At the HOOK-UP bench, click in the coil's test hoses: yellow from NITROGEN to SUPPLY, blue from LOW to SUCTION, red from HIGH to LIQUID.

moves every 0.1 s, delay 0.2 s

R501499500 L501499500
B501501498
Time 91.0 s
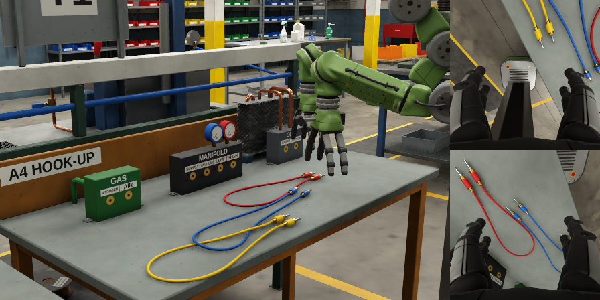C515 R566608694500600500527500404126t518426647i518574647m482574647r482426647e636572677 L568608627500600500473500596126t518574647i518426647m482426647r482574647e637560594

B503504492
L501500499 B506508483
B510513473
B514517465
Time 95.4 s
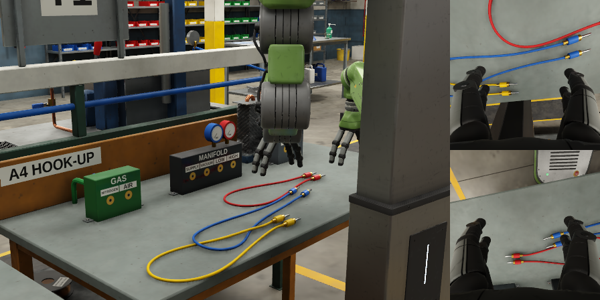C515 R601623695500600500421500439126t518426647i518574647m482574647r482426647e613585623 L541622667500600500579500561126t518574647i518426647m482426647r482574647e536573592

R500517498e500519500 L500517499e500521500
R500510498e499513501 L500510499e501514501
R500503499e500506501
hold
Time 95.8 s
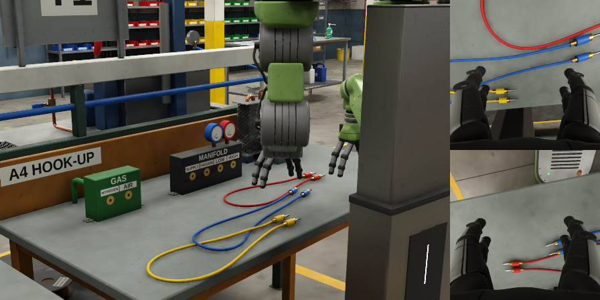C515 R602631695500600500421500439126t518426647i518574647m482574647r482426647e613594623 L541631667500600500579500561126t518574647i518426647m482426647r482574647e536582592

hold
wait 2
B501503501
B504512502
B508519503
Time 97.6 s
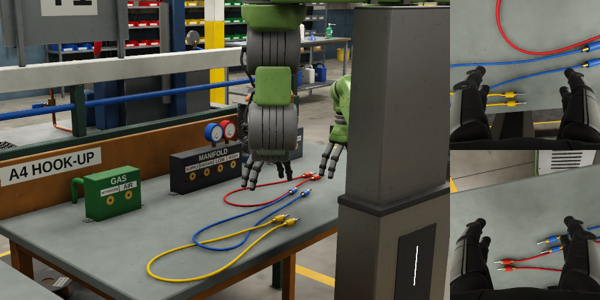C515 R593631693500600500422500438126t518426647i518574647m482574647r482426647e605595622 L533631665500600500579500562126t518574647i518426647m482426647r482574647e529584589

B499501500
B497502500
B497502500
hold
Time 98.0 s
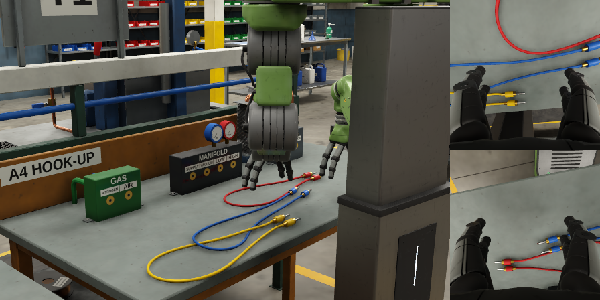C515 R594631693500600500422500438126t518426647i518574647m482574647r482426647e605595621 L533631665500600500579500562126t518574647i518426647m482426647r482574647e529584589

hold
hold
hold
hold
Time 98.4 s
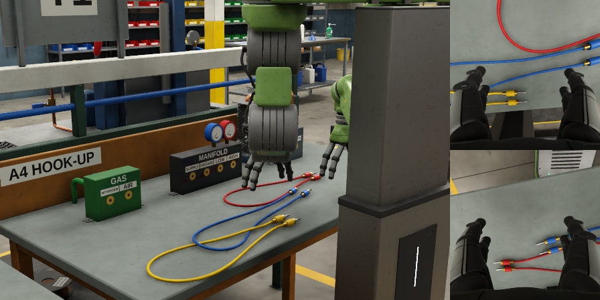C515 R594631691500600500422500438126t518426647i518574647m482574647r482426647e605595620 L533631663500600500579500562126t518574647i518426647m482426647r482574647e529584588

hold
hold
B502500500
B505500500
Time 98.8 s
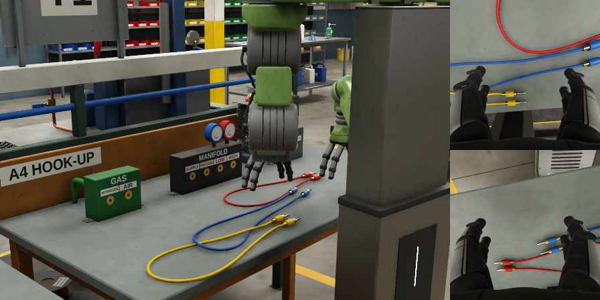C515 R594631692500600500422500438126t518426647i518574647m482574647r482426647e605595621 L533631664500600500579500562126t518574647i518426647m482426647r482574647e529584588

B507500499
hold
hold
hold
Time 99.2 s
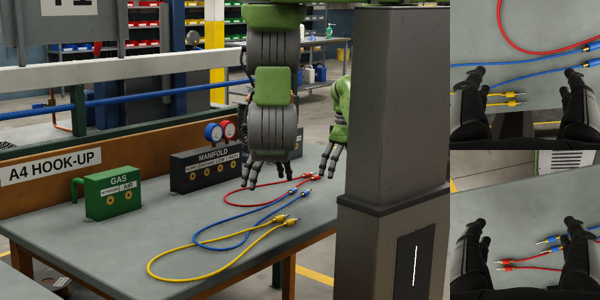C515 R593631693500600500422500438126t518426647i518574647m482574647r482426647e604595622 L532631665500600500579500562126t518574647i518426647m482426647r482574647e528584590

hold
hold
hold
hold
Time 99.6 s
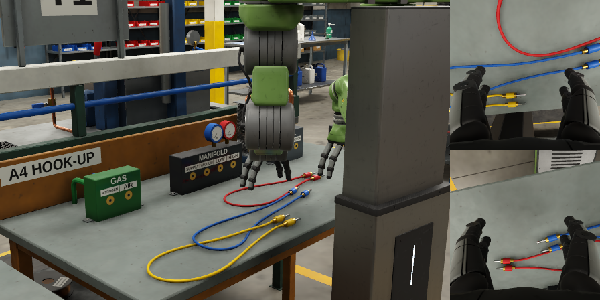C515 R593631693500600500421500438126t518426647i518574647m482574647r482426647e604595622 L532631665500600500579500562126t518574647i518426647m482426647r482574647e528584590

L501499494500492500500t500497500i500504500m500504500r500496500
L503499487500482500500t500491500i500509500m500509500r500491500
L506499479500470500500t500488500i500512500m500512500r500488500
L507499473500461500500t500490500i500511500m500511500r500489500
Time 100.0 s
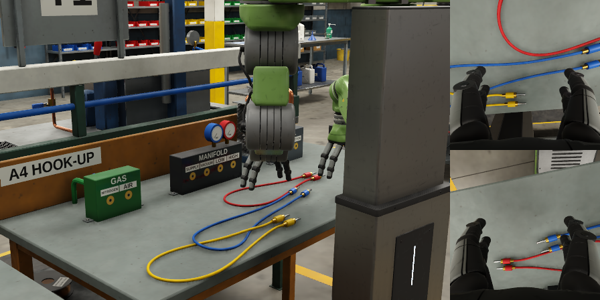C515 R593631694500600500421500438126t518426647i518574647m482574647r482426647e604595622 L532631665500600500576500565126t518573647i518427647m482427647r482573647e528584589

L507500471500456500500t500493500i500511500m500511500r500489500
L507503471500455500500t500494500i500511500m500511500r500489500
L507506471499454500500t500495500i500511500m500511500r500489500
L507508472499455500500t500494500i500511500m500511500r500489500
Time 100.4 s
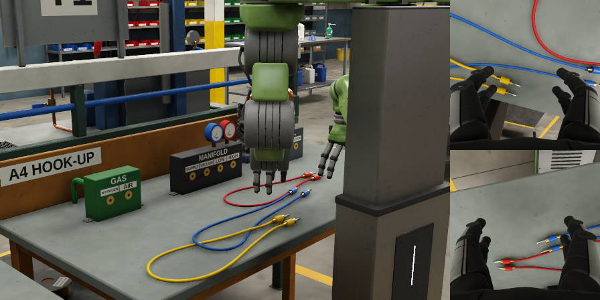C515 R593631693500600500421500438126t518426647i518574647m482574647r482426647e604595622 L535631657500600500541500591105t518561647i518440647m482440647r482560647e528588581

L506510474499456500500t500493500i500511500m500511500r500489500
L506512476499458500500t500492500i500511500m500511500r500489500
L505510482500467500500t500491500i500512500m500512500r500488500
L503508488500478500500t500491500i500512500m500512500r500488500
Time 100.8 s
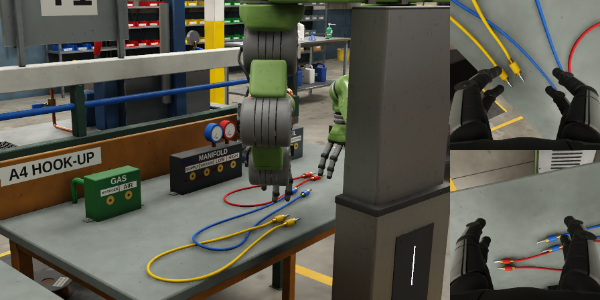C515 R593631693500600500421500438126t518426647i518574647m482574647r482426647e604595622 L538634644500600500469500595081t518552647i518455647m482455647r482545647e527594570

L502504494499489499500t500491500i500510500m500510500r500490500
Lt500490500i500505500m500505500r500495500
L500500499500500500500t500488500i500504500m500504500r500496500
Lt500496499i500508498m500508498r500492498
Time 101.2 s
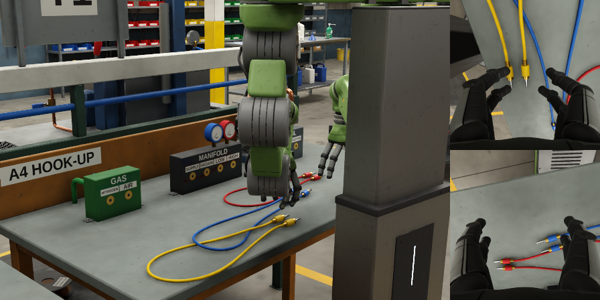C515 R593631693500600500421500438126t518426647i518574647m482574647r482426647e604595622 L539637638500600500438500578057t518541647i518468647m482468647r482532647e526598566

Lt500484495i500526491m500526491r500474491
Lt500496500i500499500m500499500r500501500
Lt500499501i500492502m500492502r500508502
hold
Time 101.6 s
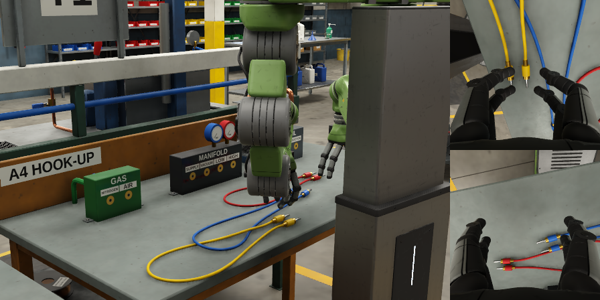C515 R593631693500600500421500438126t518426647i518574647m482574647r482426647e604595622 L539638638500600500438500578034t518529646i518480644m482480644r482520644e526598566

L500499499
hold
hold
hold
